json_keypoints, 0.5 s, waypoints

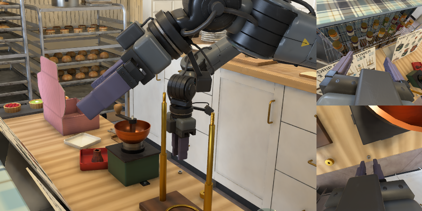R 198 -333 67, 1 0 -100, 28 -96 0, 24. L 453 158 404, 75 -16 -64, -21 -98 0, 94. Base. Camera 469 706 564, -18 -93 -31, -98 19 1
{"right": {"points": [196.8, -333.0, 186.7, 191.4, -311.7, 66.7, 203.7, -354.2, 66.8]}, "left": {"points": [363.7, 177.3, 481.2, 441.6, 102.6, 403.7, 465.3, 214.1, 404.0]}, "base": [0.0, 0.0, 0.000]}

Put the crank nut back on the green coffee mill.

{"right": {"points": [194.7, -331.0, 132.7, 189.4, -309.6, 12.7, 201.3, -352.3, 12.7]}, "left": {"points": [363.8, 177.5, 481.3, 441.7, 102.8, 403.8, 465.4, 214.3, 404.1]}}
